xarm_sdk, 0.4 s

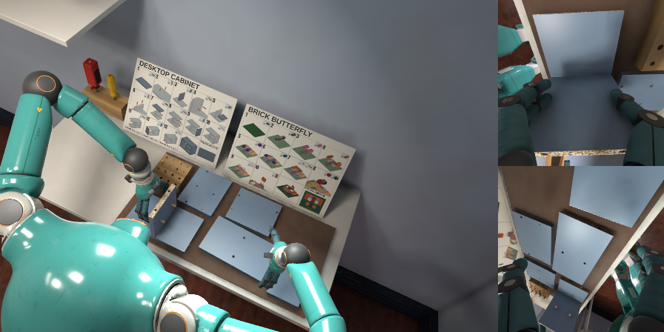R 341 -348 129, 27 28 -92, -89 -29 -35, 126, tips 0 -87 138, 12 86 139, -12 86 139. L 344 56 107, 1 -24 -97, 100 -9 3, 88, tips 0 53 146, 12 -51 147, -12 -52 146. Base. Camera -193 -351 1284, 58 14 -80, 41 -90 13
right.set_servo_cartesian([340.7, -347.5, 129.4, -159.3, 9.8, -68.4])
right.set_gripper_position(850)
right.move_thumb(0.0, -87.2, 138.4)
right.move_index(11.5, 85.8, 139.3)
right.move_middle(-11.5, 85.7, 139.2)
left.set_servo_cartesian([343.8, 55.6, 106.7, 178.2, 13.6, 84.4])
left.set_gripper_position(594)
left.move_thumb(0.0, 53.4, 145.8)
left.move_index(11.5, -51.5, 146.6)
left.move_middle(-11.5, -52.1, 146.3)
base.move(0.0, 0.0, 0.0)

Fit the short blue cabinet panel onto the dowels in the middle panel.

right.set_servo_cartesian([345.7, -395.0, 112.7, -170.2, 5.2, -79.7])
right.move_index(11.5, 86.1, 139.1)
right.move_middle(-11.5, 86.1, 139.0)
left.set_servo_cartesian([343.6, 55.4, 107.0, 178.2, 13.6, 84.4])
left.set_gripper_position(596)
left.move_thumb(0.0, 53.3, 145.9)
left.move_index(11.5, -51.9, 146.5)
left.move_middle(-11.5, -52.2, 146.2)
base.move(0.1, 0.0, 0.0)
